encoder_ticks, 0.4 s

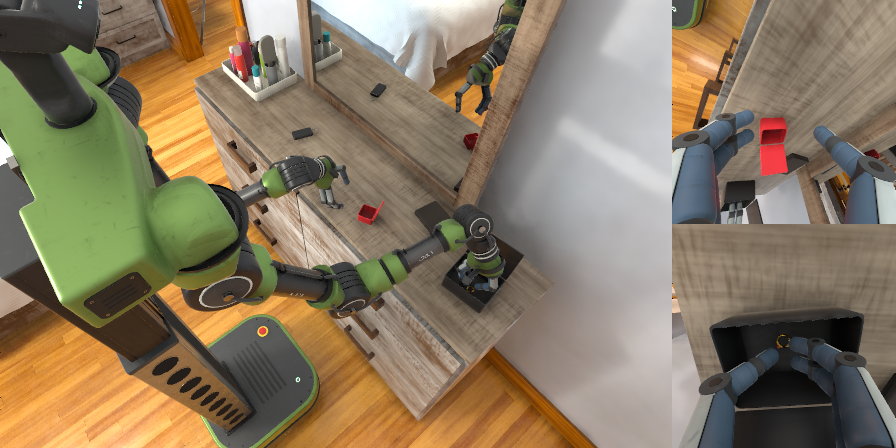R joints 14 29 77 -37 -89 -117, 631 -424 1019, 0 0 -100, -14 99 0, 11, tips 0 -14 144, 12 14 145, -12 14 146. L joints -31 0 118 -36 -72 -117, 531 25 1058, 37 -20 -91, 84 49 24, 65, tips 0 42 145, 12 -40 147, -12 -40 147. Torso joints 753. Camera 46 -589 2055, 33 45 -83, 78 -63 -2
2206,2378,2927,1632,1034,717,11,0,-14,144,12,14,145,-12,14,146,1694,2045,3390,1635,1225,717,65,0,42,145,12,-40,147,-12,-40,147,753

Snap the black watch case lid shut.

2207,2398,2979,1632,975,672,17,0,-17,145,12,17,146,-12,16,147,1694,2045,3390,1636,1223,716,65,0,42,145,12,-41,147,-12,-41,147,753
